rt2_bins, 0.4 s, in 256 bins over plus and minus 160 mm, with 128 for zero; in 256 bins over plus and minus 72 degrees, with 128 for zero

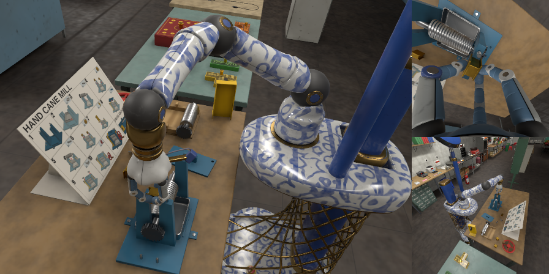R 410 417 215, -3 0 -100, 3 100 0, 15, tips 0 -35 145, 7 0 144, -5 0 144. Base. Camera 247 861 807, 9 -76 -65, -98 -19 8

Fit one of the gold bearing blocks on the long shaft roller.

0 128 128 101 128 128 128 231 128 128 128 128 128 128 128 128 128 128 128 128
